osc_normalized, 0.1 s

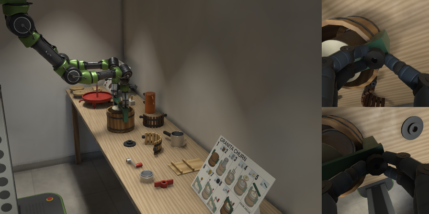R 670 -104 1011, -4 -15 -99, -21 -97 16, 20, tips 0 -19 145, 12 18 147, -12 18 146. L 671 111 1011, -10 -13 -99, 54 83 -16, 19, tips 0 19 145, 12 -17 146, -12 -17 146. Base. Camera 32 -2091 1753, 39 86 -34, 91 -41 2

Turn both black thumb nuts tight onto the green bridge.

[0.002, -0.004, 0.000, -0.007, -0.005, -0.358, 0.90, 0.000, -0.031, 0.006, 0.000, 0.031, 0.006, 0.000, 0.019, 0.000, 0.001, -0.005, -0.007, 0.002, 0.000, -0.347, 0.92, 0.000, 0.044, 0.013, 0.000, -0.031, 0.006, 0.000, -0.025, 0.006, 0.000, 0.000, 0.000]
